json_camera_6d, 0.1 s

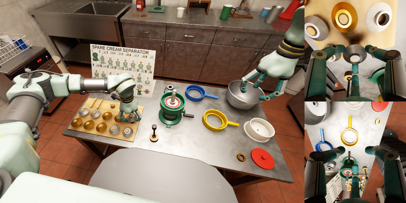R 383 -42 477, 0 64 77, -61 61 -51, 53, tips 0 -35 147, 30 17 146, -30 18 147. L -112 82 695, 1 64 77, -3 -77 64, 53, tips 0 34 147, 30 -17 147, -30 -18 147. Base. Head 11 50. Camera 1410, 0 -64 -77
{"right": {"position": [0.383, -0.042, 0.477], "rotation": [0.794, 0.470, -0.387, -0.608, 0.612, -0.506], "gripper": 0.053, "thumb": [0.000, -0.035, 0.147], "index": [0.030, 0.017, 0.146], "middle": [-0.030, 0.018, 0.147]}, "left": {"position": [-0.112, 0.082, 0.695], "rotation": [-1.000, 0.024, -0.011, -0.025, -0.769, 0.638], "gripper": 0.053, "thumb": [0.000, 0.034, 0.147], "index": [0.030, -0.017, 0.147], "middle": [-0.030, -0.018, 0.147]}, "base": [0.000, 0.000, 0.000], "head": [0.187, 0.874]}

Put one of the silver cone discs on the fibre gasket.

{"right": {"position": [0.383, -0.041, 0.477], "rotation": [0.794, 0.469, -0.387, -0.608, 0.612, -0.505], "gripper": 0.053, "thumb": [0.000, -0.034, 0.147], "index": [0.030, 0.017, 0.146], "middle": [-0.031, 0.017, 0.146]}, "left": {"position": [-0.089, 0.045, 0.658], "rotation": [-1.000, 0.023, -0.010, -0.025, -0.768, 0.640], "gripper": 0.038, "thumb": [0.000, 0.028, 0.145], "index": [0.023, -0.013, 0.145], "middle": [-0.023, -0.013, 0.145]}, "base": [0.000, 0.000, 0.000], "head": [0.187, 0.874]}
